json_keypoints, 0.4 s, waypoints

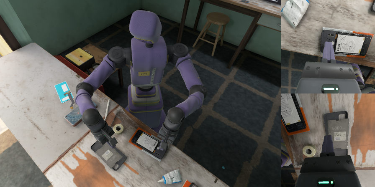R 495 -203 57, 30 34 -89, 72 -69 -2, 0. L 518 13 42, 36 -27 -89, -60 -80 0, 0. Camera 772 -109 759, -62 6 -79, 9 100 0
{"right": {"points": [458.8, -243.7, 164.2, 488.1, -196.3, 57.4, 502.5, -210.2, 57.1]}, "left": {"points": [474.4, 45.8, 148.7, 511.6, 5.3, 41.5, 523.6, 21.2, 41.5]}}

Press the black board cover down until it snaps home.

{"right": {"points": [458.0, -243.1, 164.6, 487.5, -195.9, 57.8, 501.9, -209.8, 57.5]}, "left": {"points": [479.3, 41.9, 138.0, 516.1, 0.9, 30.9, 528.8, 17.8, 30.9]}}
